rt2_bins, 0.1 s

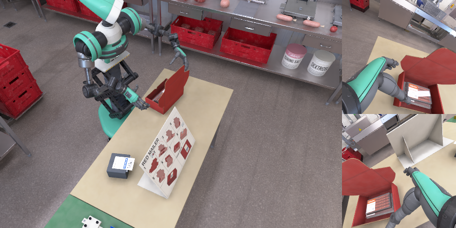R 510 -190 986, 17 81 -56, 89 -37 -27, 96, tips 15 -36 106, 21 130 107, 4 130 108, -13 131 105, -30 124 85. L 516 187 989, 22 -81 -55, -87 -42 26, 96, tips 15 12 123, 21 -105 124, 4 -106 126, -13 -107 122, -28 -104 102. Base. Camera 1303 -983 2119, -38 52 -77, 80 60 1

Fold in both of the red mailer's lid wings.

0 141 131 129 133 125 130 0 128 128 128 128 128 128 128 128 128 128 128 128 128 128 128 141 126 129 123 126 126 0 128 133 126 128 124 125 128 124 125 128 124 126 128 124 125 128 128 128
